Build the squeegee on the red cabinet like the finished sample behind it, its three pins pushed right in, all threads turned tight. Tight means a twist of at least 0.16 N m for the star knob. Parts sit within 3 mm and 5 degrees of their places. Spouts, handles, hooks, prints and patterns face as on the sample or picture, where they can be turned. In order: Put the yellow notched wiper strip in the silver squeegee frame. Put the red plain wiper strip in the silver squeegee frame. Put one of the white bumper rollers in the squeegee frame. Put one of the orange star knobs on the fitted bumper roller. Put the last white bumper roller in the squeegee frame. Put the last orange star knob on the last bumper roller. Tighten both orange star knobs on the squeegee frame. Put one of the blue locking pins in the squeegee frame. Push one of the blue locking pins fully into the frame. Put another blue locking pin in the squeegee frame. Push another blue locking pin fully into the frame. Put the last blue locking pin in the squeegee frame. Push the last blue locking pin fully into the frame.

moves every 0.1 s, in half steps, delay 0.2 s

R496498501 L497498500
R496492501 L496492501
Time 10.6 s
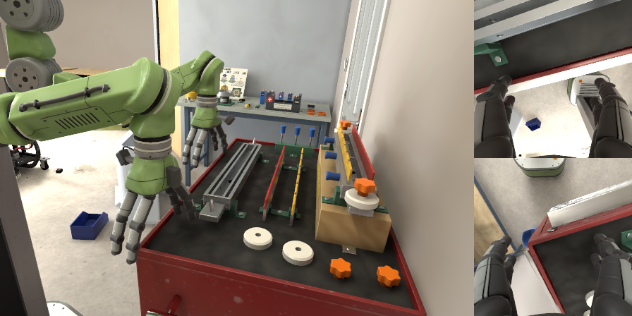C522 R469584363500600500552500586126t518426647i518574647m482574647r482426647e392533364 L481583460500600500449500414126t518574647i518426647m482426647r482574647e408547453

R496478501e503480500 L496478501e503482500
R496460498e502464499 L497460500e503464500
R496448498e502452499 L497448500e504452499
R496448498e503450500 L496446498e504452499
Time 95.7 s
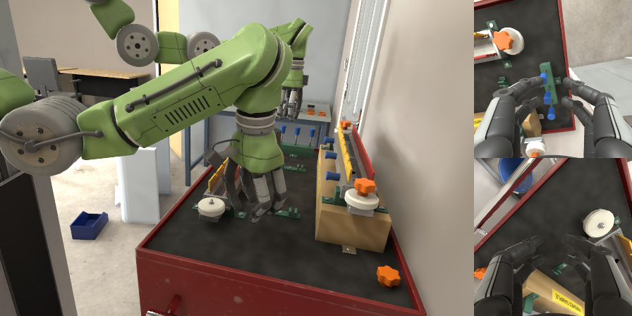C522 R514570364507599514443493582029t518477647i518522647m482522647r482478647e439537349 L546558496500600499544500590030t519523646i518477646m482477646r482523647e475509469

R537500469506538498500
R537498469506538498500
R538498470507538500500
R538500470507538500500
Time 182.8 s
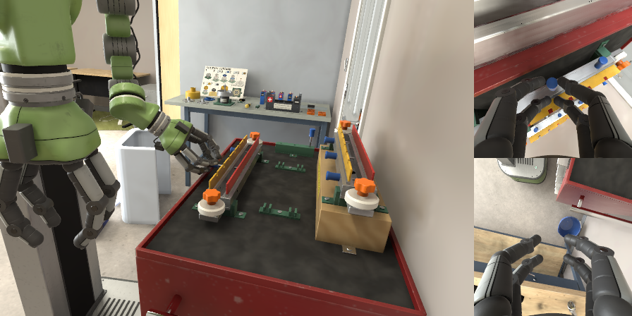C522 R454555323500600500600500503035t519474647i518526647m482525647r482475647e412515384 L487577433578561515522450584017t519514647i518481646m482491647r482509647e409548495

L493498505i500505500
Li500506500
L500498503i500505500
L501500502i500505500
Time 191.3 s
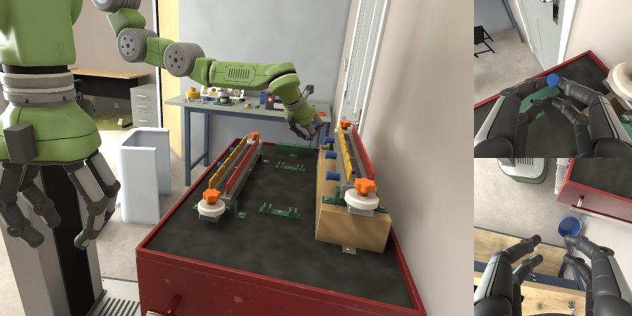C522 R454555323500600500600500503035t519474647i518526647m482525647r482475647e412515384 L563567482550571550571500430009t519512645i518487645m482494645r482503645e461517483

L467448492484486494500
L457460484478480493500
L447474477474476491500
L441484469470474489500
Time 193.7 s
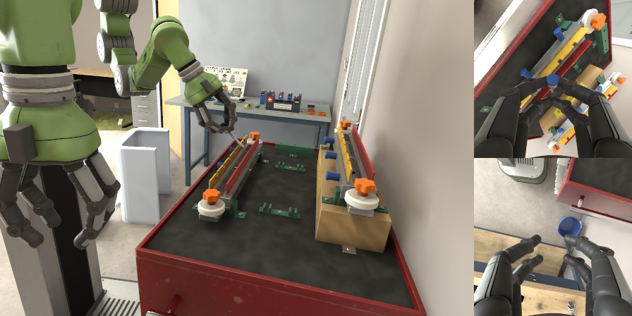C522 R454555323500600500600500503035t519474647i518526647m482525647r482475647e412515384 L495555437556583507569449551009t519512645i518487645m482494645r482503645e418536489

L436516445469474490500
L439518445470474489500
L443526445470474489500
L448536448470476489500
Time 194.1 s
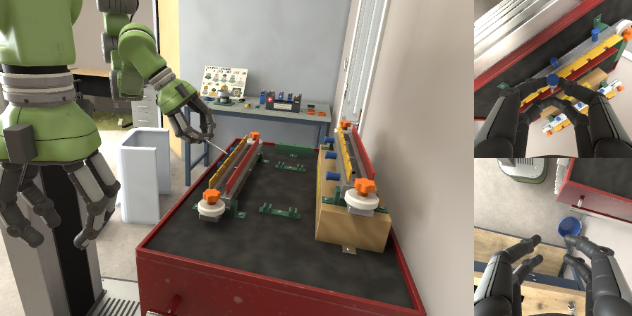C522 R454555323500600500600500503035t519474647i518526647m482525647r482475647e412515384 L480558424562578500552459575009t519512645i518487645m482494645r482503645e412541488

L455546454470476489500
L460552457471476491500
L470552465474480491500
L479548474480484492500
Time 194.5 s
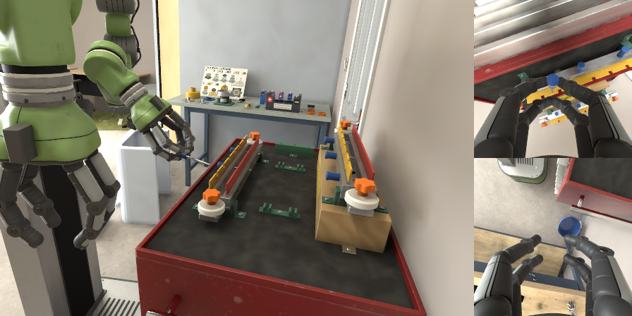C522 R454555323500600500600500503035t519474647i518526647m482525647r482475647e412515384 L472565414568573497537470588009t519512645i518487645m482494645r482503645e410544486

L491536484488490497500
L501524492493496500500
L508510497
L507504500
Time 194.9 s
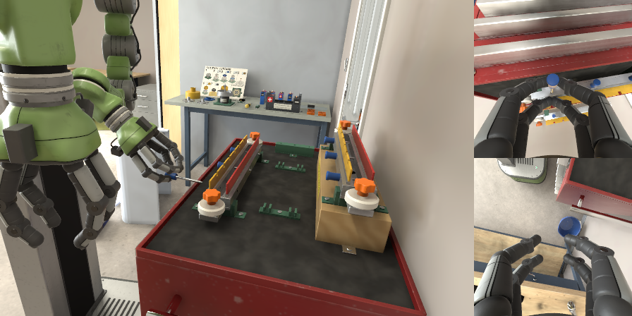C522 R454555323500600500600500503035t519474647i518526647m482525647r482475647e412515384 L468575407572569495524482595009t519512645i518487645m482494645r482503645e408547484

L506500501
hold
L501498502
hold
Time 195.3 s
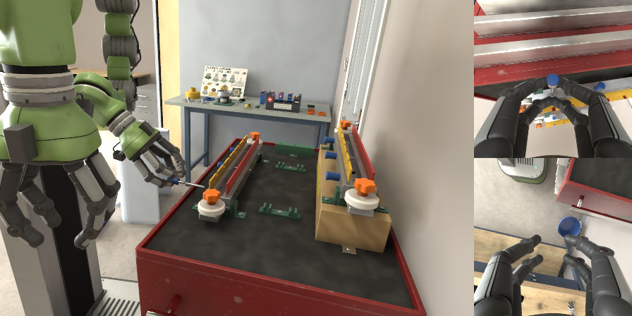C522 R454555323500600500600500503035t519474647i518526647m482525647r482475647e412515384 L469576406572570495524483596009t519512645i518487645m482494645r482503645e409547484

hold
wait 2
L498498504499500498500
L500498503499500496500
L502496503498500494500
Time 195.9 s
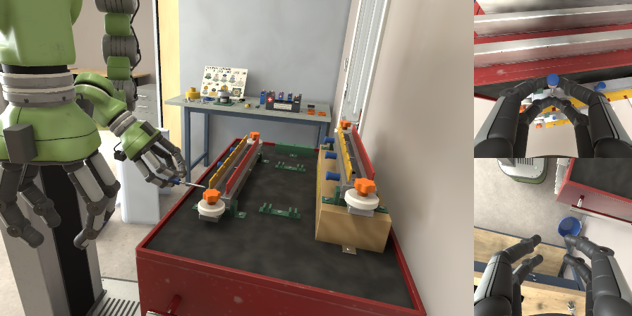C522 R454555323500600500600500503035t519474647i518526647m482525647r482475647e412515384 L469576406572569494524483596009t519512645i518487645m482494645r482503645e409547484

L504496502498500494500
L507498503499500496500
L510498500
L512498499499500498500
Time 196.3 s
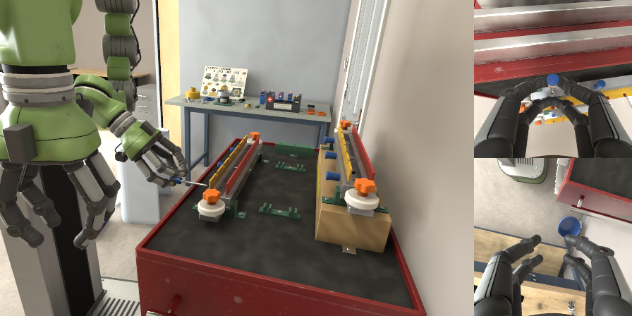C522 R454555323500600500600500503035t519474647i518526647m482525647r482475647e412515384 L470576406574567494523483596009t519512645i518487645m482494645r482503645e409548485

L510498497
L507500500
L506498501
hold
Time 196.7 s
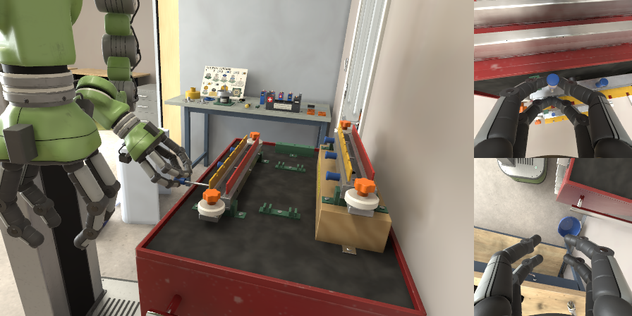C522 R454555323500600500600500503035t519474647i518526647m482525647r482475647e412515384 L473576406575566494523483596009t519512645i518487645m482494645r482503645e409547484

hold
hold
hold
L507500500
L516498498
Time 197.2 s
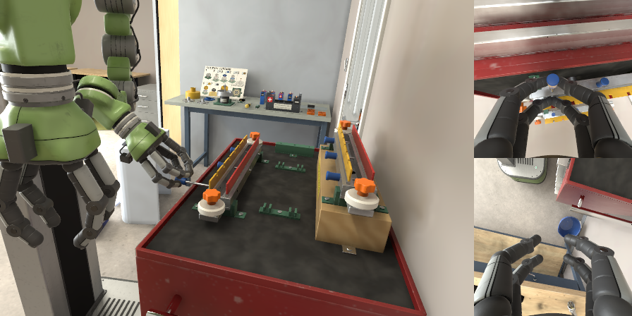C522 R454555323500600500600500503035t519474647i518526647m482525647r482475647e412515384 L473576406575566494523483596009t519512645i518487645m482494645r482503645e410547484

L527498496
L537496493
L545498490
L547498491
